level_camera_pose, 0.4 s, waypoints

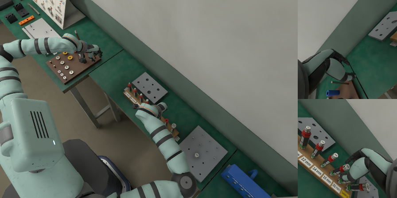R 51 924 394, 0 100 1, 73 -1 69, 21, tips 13 17 104, 13 62 105, 5 37 63. L -285 885 701, 0 100 0, -73 0 -68, 17, tips 13 -19 104, 13 -60 106, 5 -37 62. Base. Camera 1836, 0 89 45, 100 0 0
R513731348500600501573499569021t500500500i500500500m500500500 L429721425500600500427500432017t500500500i500500500m500500500 B500500500

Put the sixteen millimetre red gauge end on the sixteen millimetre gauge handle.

R513729348500600500572500569013t500506499i500494500m500499498 L429721425500600500428500431017i500501500
